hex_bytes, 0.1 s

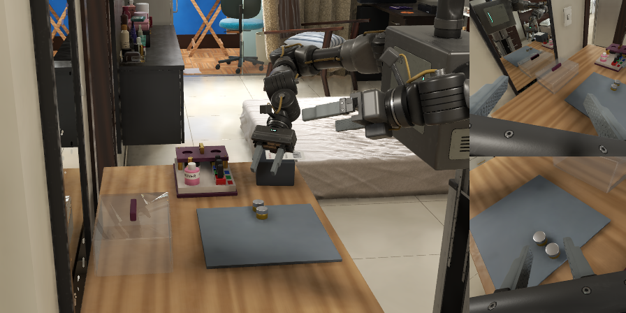R 83 622 1619, -31 61 -73, -92 0 39, 45. L 163 333 1102, -80 32 50, 59 38 71, 110. Base. Camera 1577, 0 34 94, 100 -1 0

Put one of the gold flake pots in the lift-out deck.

7B28048B880080080096A800800800800800800000800800800
